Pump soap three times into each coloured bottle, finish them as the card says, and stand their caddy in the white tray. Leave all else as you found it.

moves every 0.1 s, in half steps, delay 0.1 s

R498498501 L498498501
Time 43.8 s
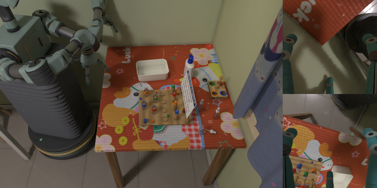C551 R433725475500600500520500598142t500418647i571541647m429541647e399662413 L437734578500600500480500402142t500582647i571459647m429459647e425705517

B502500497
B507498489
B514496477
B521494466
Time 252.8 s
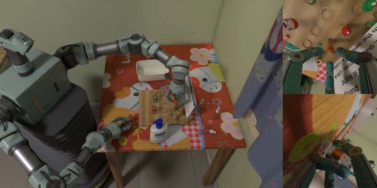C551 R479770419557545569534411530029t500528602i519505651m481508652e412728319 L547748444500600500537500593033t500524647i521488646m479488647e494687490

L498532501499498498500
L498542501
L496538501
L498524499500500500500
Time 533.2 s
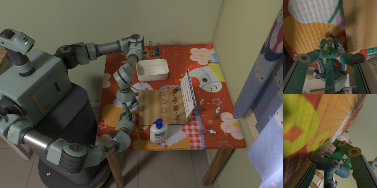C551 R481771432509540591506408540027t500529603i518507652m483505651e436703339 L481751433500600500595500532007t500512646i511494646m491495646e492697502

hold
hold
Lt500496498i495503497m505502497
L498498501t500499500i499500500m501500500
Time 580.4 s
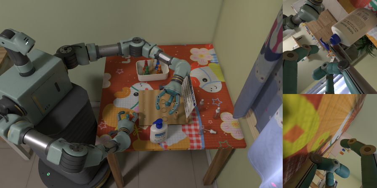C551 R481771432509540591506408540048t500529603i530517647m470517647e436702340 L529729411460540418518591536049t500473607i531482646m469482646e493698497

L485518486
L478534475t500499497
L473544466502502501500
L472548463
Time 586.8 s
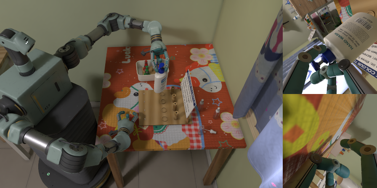C551 R481771432509540591506408540048t500529603i530517647m470517647e436702340 L527709469516543411492590543032t500472602i521495652m478495652e452693552

L509486606496470499500
L517488604496470499500e455510524
L528490600498470499500e469508516
L538492597500470500500e481506508
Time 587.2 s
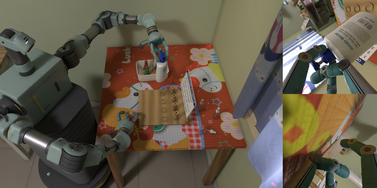C551 R481771432509540591506408540048t500529603i530517647m470517647e436703339 L529707487531541415485591539032t500472602i521495652m478496652e443695557

L547492594502470499500e494502502
L552494589500470500500e504498499
L562496581500468500500e513498494
L570500573498468499500e522496489
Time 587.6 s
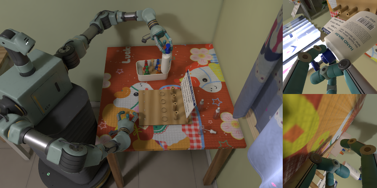C551 R481771432509540591506408540048t500529603i530517647m470517647e436703339 L538707504546541421479591536032t500472603i521495652m478496652e442695557

L576504556499468498500e533496486
L579508541499470498500
L580510524502470499500
L583514510500472500500
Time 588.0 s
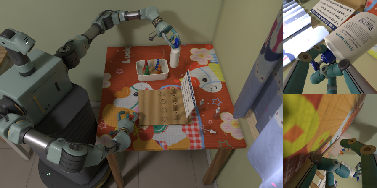C551 R481771432509540591506408540048t500529603i530517647m470517647e436703339 L550708513558541429474591531032t500472602i521496652m478496652e446694555

L580522503499472498500
L575530498499474498500
L560542498499478498500
L543550497499486498500
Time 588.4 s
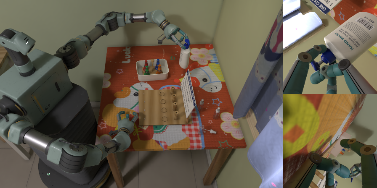C551 R481771432509540591506408540048t500529603i530517647m470517647e436703339 L565713515568541439469591527032t500472603i521496652m478496652e454694551

L523556499
L508560500
L502562499
L498562499
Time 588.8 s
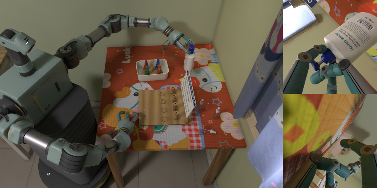C551 R481771432509540591506408540048t500529603i530517647m470517647e436703339 L571724515572540444468592524032t500472602i521496652m478496652e458696548

L496558499
L496548499
L496528499
L498510499
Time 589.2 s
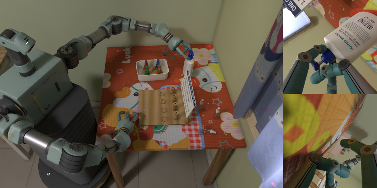C551 R481771432509540591506408540048t500529603i530517647m470517647e436703339 L571734515572540444468592524032t500472603i521496652m478496652e459697547

hold
L495494497
hold
hold
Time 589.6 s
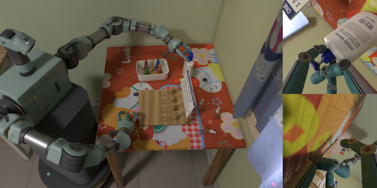C551 R481771432509540591506408540048t500529603i530517647m470517647e436703339 L572736515572540444468592525032t500472602i521496652m478496652e459697547

hold
L498504499
L499514498499500498500
L499520498
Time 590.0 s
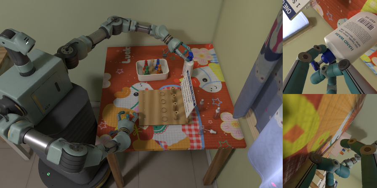C551 R481771432509540591506408540048t500529603i530517647m470517647e436703339 L571736515572540444468592524032t500472603i521495652m478496652e459697547

L499518498e515504489
L498514499e514500492
L497510497
hold
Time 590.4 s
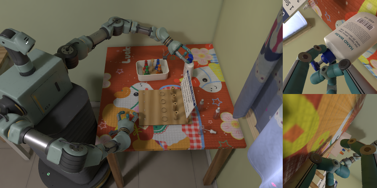C551 R481771432509540591506408540048t500529603i530517647m470517647e436702339 L572741515572540444469592524032t500472603i521496652m478496652e461698546

hold
L496498499
hold
hold
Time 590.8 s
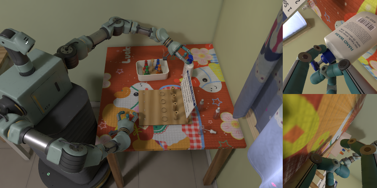C551 R481771432509540591506408540048t500529603i530517647m470517647e436703339 L572741515573539444469592524032t500472602i521495652m478495652e461698546

hold
Li511491499m489491499
Li510490498m491490498
Li509489498m491489498
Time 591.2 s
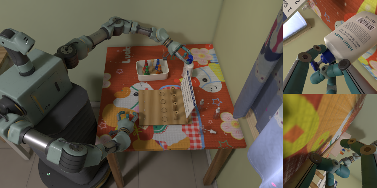C551 R481771432509540591506408540048t500529603i530517647m470517647e436703339 L572742515572540444469592524036t500472603i524493651m476493651e461698546

Li511490498m491492499
Li504496498m496496498
Li501499498m499498498
L498496499i498500498m501499498
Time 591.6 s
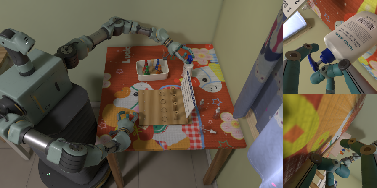C551 R481771432509540591506408540048t500529603i530517647m470517647e436703339 L572741515572540444469592524052t500472602i534482649m467483650e461698546

Li498500498m501499498
hold
hold
hold
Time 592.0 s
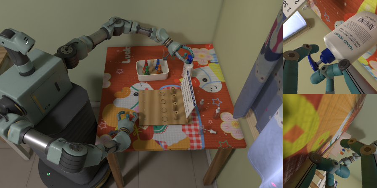C551 R481771432509540591506408540048t500529603i530517647m470517647e436703339 L572742515572540444469592524050t500472603i531483647m469483647e461698546

hold
R496478495 L487482506i500499500
R496456487 L477468513
R496430480 L465450523
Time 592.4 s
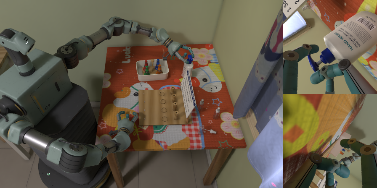C551 R481769431509540591506408540048t500529603i530517647m470517647e436700338 L571741515572540444469592524050t500472602i531482647m469482647e459697547

R492416475 L459440529
R494408473 L448426537
R494406473 L442414543
R494404473 L435404547
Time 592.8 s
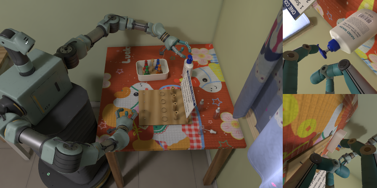C551 R480756427509540591506409540048t500529603i530517647m470517647e433688334 L564731520573540444469592524050t500472602i531482647m469482647e450695553

R494406473 L435404547
R495420476 L443418540
R494438481 L457438530
R497462489 L474464516
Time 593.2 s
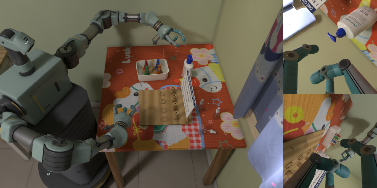C551 R480741423509540591506409540048t500529603i530517647m470517647e430677331 L554716528573540444469592524050t500472603i531482647m469482647e440693558

L488482508
hold
hold
hold
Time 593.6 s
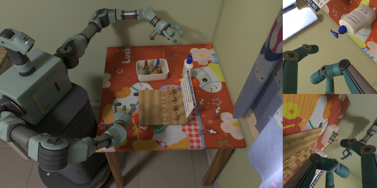C551 R480738422509540591506409540048t500529603i530517647m470517647e429675331 L552713530572540444469592524050t500472602i531482647m469482647e439692558

hold
hold
hold
hold
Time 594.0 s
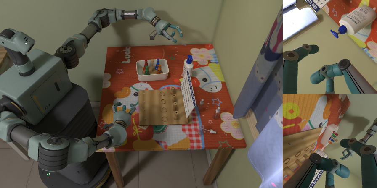C551 R480738422509540591506408540048t500529603i530517647m470517647e429675331 L552713530572540444469592524050t500472603i531482647m469482647e439692558

hold
hold
hold
hold
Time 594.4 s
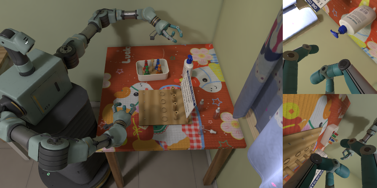C551 R480738422509540591506408540048t500529603i530517647m470517647e429675331 L552713530572540444469592524050t500472602i531482647m469482647e439692558

hold
hold
hold
hold
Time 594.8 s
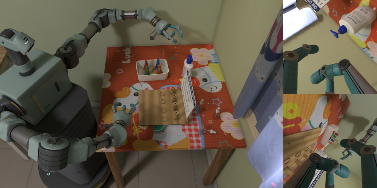C551 R480738422509540591506408540048t500529603i530517647m470517647e429675331 L552713530572540444469592524050t500472603i531482647m469482647e439692558

hold
hold
hold
hold
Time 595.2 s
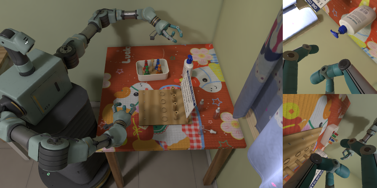C551 R480738422509540591506408540048t500529603i530517647m470517647e429675331 L552713530572540444469592524050t500472602i531482647m469482647e439692558

hold
hold
hold
hold
